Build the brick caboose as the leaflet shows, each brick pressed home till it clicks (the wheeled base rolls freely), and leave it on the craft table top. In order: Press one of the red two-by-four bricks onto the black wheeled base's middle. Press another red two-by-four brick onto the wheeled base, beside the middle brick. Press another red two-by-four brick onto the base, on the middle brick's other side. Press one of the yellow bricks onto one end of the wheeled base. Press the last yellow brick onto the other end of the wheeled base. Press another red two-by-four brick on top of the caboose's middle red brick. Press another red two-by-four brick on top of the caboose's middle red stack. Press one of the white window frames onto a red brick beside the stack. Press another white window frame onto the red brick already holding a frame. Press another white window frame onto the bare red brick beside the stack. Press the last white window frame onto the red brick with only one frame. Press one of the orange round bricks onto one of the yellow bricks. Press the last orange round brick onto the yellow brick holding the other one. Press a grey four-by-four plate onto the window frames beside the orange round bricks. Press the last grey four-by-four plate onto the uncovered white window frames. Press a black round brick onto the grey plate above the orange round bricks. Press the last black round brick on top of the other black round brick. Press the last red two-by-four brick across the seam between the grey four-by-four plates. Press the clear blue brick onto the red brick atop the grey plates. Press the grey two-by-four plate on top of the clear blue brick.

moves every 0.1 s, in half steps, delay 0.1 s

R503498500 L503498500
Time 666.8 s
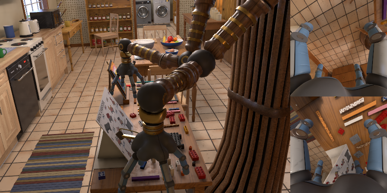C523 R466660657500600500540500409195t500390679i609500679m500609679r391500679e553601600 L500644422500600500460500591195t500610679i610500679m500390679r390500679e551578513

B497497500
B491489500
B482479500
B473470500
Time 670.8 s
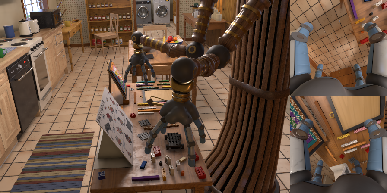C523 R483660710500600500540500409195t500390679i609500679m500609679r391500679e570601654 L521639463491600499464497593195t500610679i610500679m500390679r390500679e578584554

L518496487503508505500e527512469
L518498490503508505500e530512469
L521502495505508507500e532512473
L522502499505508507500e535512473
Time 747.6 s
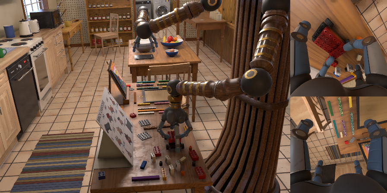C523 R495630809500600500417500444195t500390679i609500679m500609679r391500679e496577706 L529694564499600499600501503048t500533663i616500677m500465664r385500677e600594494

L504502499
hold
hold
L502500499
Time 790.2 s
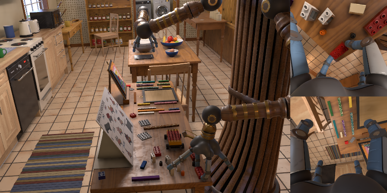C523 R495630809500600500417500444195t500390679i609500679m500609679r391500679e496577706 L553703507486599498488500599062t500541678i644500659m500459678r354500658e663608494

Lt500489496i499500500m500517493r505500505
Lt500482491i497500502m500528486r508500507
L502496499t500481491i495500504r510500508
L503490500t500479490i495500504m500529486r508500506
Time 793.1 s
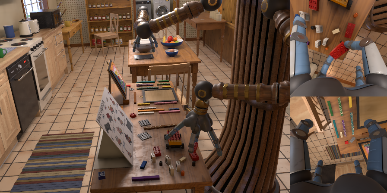C523 R495630809500600500417500444195t500390679i609500679m500609679r391500679e496577706 L546680526488599506544500590057t500538678i628500672m500462677r379500675e648593481

L484498550500536500500e448490495
L482496551501536502500e447492498
L482496551503534500500e446492499
L484498550502534499500e442492501
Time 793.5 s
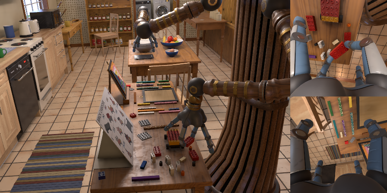C523 R495630809500600500417500444195t500390679i609500679m500609679r391500679e496577706 L542679536490599509564500577057t500538678i628500672m500462677r379500675e640591481

L481498550500536500500e441492503
L482498551501536502500e440492505
L484496550503536500500
L483496549500536500500
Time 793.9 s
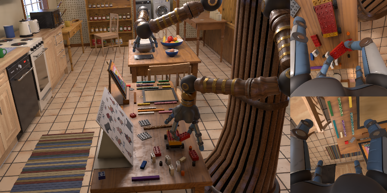C523 R495630809500600500417500444195t500390679i609500679m500609679r391500679e496577706 L537679549493599512584499554057t500538678i628500672m500462677r379500675e624589481

L482498551500534500500
L482500551501534502500
L484502550503536500500
L486506549502536499500e435490519
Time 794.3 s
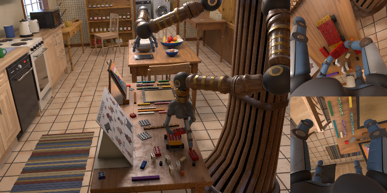C523 R495630809500600500417500444195t500390679i609500679m500609679r391500679e496577706 L533679561497599513596499529057t500538678i628500672m500462677r379500675e611588485

L485512545500532500500
L486518539501528502500
L491526529501520502500
L497532520500510500500
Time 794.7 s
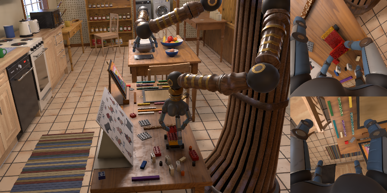C523 R495630809500600500417500444195t500390679i609500679m500609679r391500679e496577706 L529683570501599514600499505057t500538678i628500672m500462677r379500675e601588489

L500528510
L501518504
L502508499
hold
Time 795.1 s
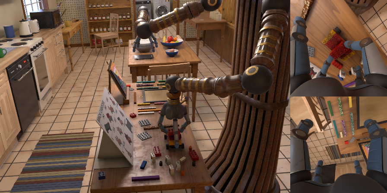C523 R495630809500600500417500444195t500390679i609500679m500609679r391500679e496577706 L529688572501599514600498503057t500538678i628500672m500462677r379500675e600590492

hold
hold
L502500503500500503500
L503504505497502502500
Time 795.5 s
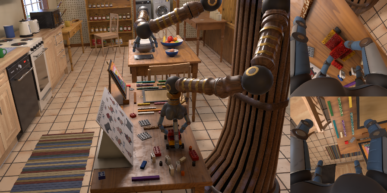C523 R495630809500600500417500444195t500390679i609500679m500609679r391500679e496577706 L529688572501599514600499503057t500538678i628500672m500462677r379500675e600590491

hold
L503502500
L502502499
L502502499m500529487
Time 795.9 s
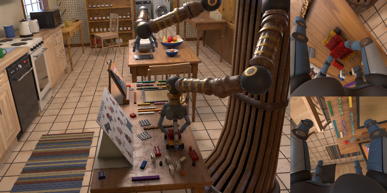C523 R495630809500600500417500444195t500390679i609500679m500609679r391500679e496577706 L529689573500599513600499502057t500538678i628500672m500462677r379500675e599591492

L503502500
L503502500
hold
L503500498
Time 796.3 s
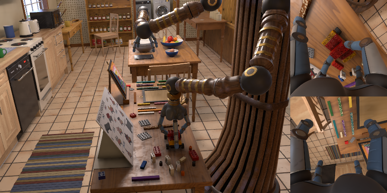C523 R495630809500600500417500444195t500390679i609500679m500609679r391500679e496577706 L529690573500599513600499502057t500538677i628500672m500461678r379500675e599591492

Lt500481491m500529487
hold
hold
L503496500
L503494500
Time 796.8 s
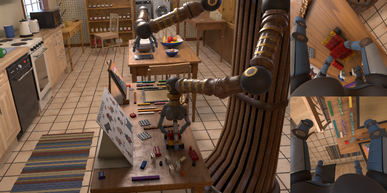C523 R495630809500600500417500444195t500390679i609500679m500609679r391500679e496577706 L529690573500599513600499502057t500538677i628500672m500461678r379500675e599591492

L502494499500498500500
L503498498500496500500
hold
L504502499
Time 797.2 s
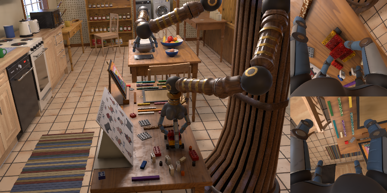C523 R495630809500600500417500444195t500390679i609500679m500609679r391500679e496577706 L529689573500599513600499504057t500538677i628500672m500461678r379500675e600591492

L502504499e496496501
L502504499
hold
hold
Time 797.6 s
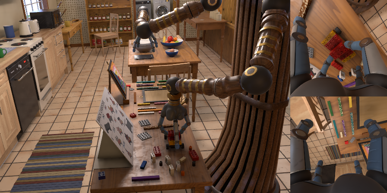C523 R495630809500600500417500444195t500390679i609500679m500609679r391500679e496577706 L529690573500599513600499504057t500538677i628500672m500461678r379500675e599591492

hold
hold
L502502499
L502506499t500482492m499528487
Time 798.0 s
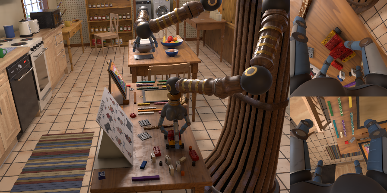C523 R495630809500600500417500444195t500390679i609500679m500609679r391500679e496577706 L529690573500599513600499504057t500538677i628500672m500462678r379500675e599591492

L503508500
L504510499
L503514498
L503516498
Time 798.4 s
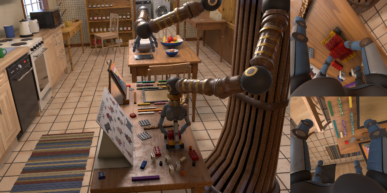C523 R495630809500600500417500444195t500390679i609500679m500609679r391500679e496577706 L529690573500599513600499504057t500538677i628500672m501462677r379500675e599591492

L503518498t500480491m499528487
L503518498m499530486
L504518499
L504520499
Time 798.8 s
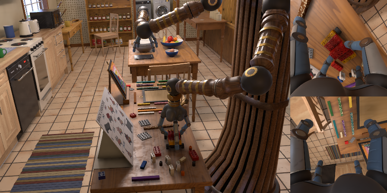C523 R495630809500600500417500444195t500390679i609500679m500609679r391500679e496577706 L529691573500599513600499504057t500538677i628500672m501462677r379500675e599592493

L503520498
L503518498500500500500
L505512497
L505504497
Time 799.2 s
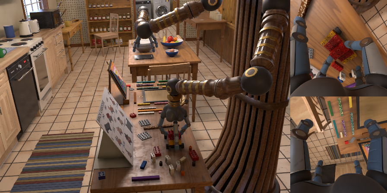C523 R495630809500600500417500444195t500390679i609500679m500609679r391500679e496577706 L529692573500599513600500504057t500539677i628500672m501463677r379500675e600592493

L504500499
L504498499
L504498499
L504498499
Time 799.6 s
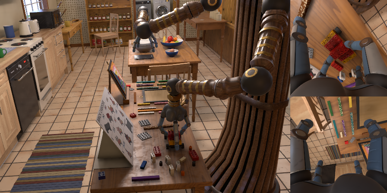C523 R495630809500600500417500444195t500390679i609500679m500609679r391500679e496577706 L529691573500599513600500504057t500539678i628500672m500463677r379500675e600592492

hold
hold
hold
hold
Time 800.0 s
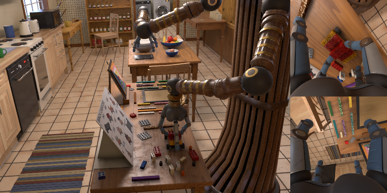C523 R495630809500600500417500444195t500390679i609500679m500609679r391500679e496577706 L529691573500599513600500504057t500539678i628500672m500463677r379500675e600592493

Lt500484493m501523490
Lt500494498m500508497
Lt500501500m500499500
Lt500501500
Lt500501500m500498500
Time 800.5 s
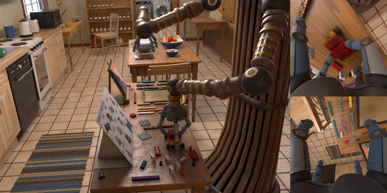C523 R495630809500600500417500444195t500390679i609500679m500609679r391500679e496577706 L529691573500599513600499504061t500542678i628500672m500461677r379500675e600592493

Lt500502500m500498500
Lt500502500m500498500
Lt500502499m500498500
Lt500501500i506500496m500497501r492500495
Lt500502500i510500493m500497501r486500491
Lt500502501m500497501r482500487
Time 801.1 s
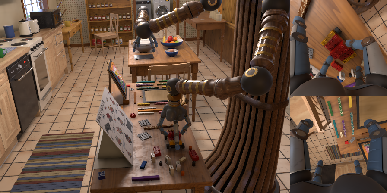C523 R495630809500600500417500444195t500390679i609500679m500609679r391500679e496577706 L529691573500599513600499504068t500544678i632500669m500457678r373500672e600592493

L502494499i507500495m500497501r486500490
L502486499i506500495r488500491
L503476500i505500496r492500494
L504468499500502500500t500502500i505500496m500497500e491482491
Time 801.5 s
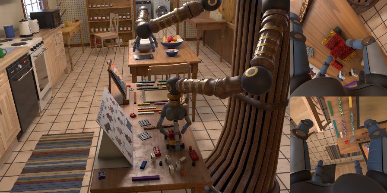C523 R495630809500600500417500444195t500390679i609500679m500609679r391500679e496577706 L529688573500599513600499504072t500546679i639500664m500454679r356500659e600591492

L509464491500510500500i505500496e491472487
L514466485498522501500t500502500i505500495
L519476479497530500500i504500496
L524486476497534500500i504500496
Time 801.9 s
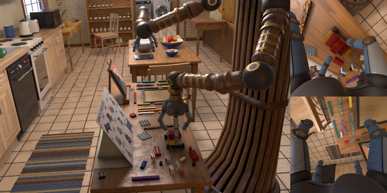C523 R495630809500600500417500444195t500390679i609500679m500609679r391500679e496577706 L532682570501599511599500489077t500548679i642500661m500452679r354500658e599584488

L525492473497534500500
L525492473497534500500
L525492473498534501500e500464483
L526494472498534501500
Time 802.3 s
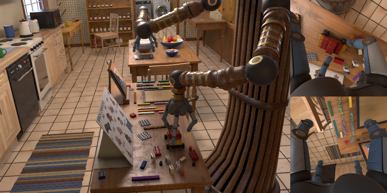C523 R495630809500600500417500444195t500390679i609500679m500609679r391500679e496577706 L537680564503600509593500463077t500548679i642500661m500452679r354500658e600577484

L525496470498534501500r500500499
L526498472497536500500
L526496472497536502500r499500499
L526498472497534502500r495500496
